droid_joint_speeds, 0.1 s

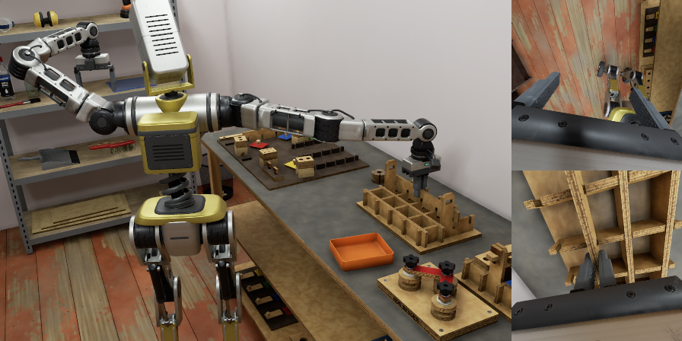R joints 96 124 -100 40 -88 84 74, -91 -766 934, 0 -1 -100, -37 93 0, 8. L joints -1 127 27 109 134 -97 32, 319 316 1220, 0 0 -100, 0 -100 0, 110. Torso joints 437. Base. Camera -1604 -286 1713, 91 2 -41, 0 -100 -6

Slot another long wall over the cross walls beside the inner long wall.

[0.12, 0.00, -0.15, 0.01, -0.01, -0.09, 0.01, 1.00, -0.01, 0.00, 0.00, -0.01, 0.00, 0.00, -0.01, 0.00, 0.000, 0.000, 0.000, 0.00]
